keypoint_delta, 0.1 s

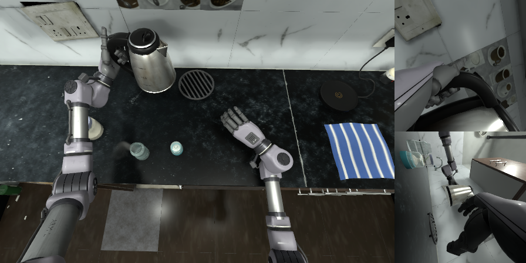R 141 619 286, -26 43 86, -77 -63 8, 75, tips 15 2 124, 25 92 126, 5 92 125, -15 92 122, -37 91 109. L -244 449 501, 89 -32 32, 36 9 -93, 0, tips 67 -95 80, 21 -35 71, 5 -38 70, -11 -32 56, -26 -31 60. Base. Camera 729, 0 93 36, 100 0 0

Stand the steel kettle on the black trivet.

R499500501500499501500499501t500500500i500500500r500500500l500501499 L500499501498496502498496502t499500500i500498495m500496498r500498498l500498496 B501440487
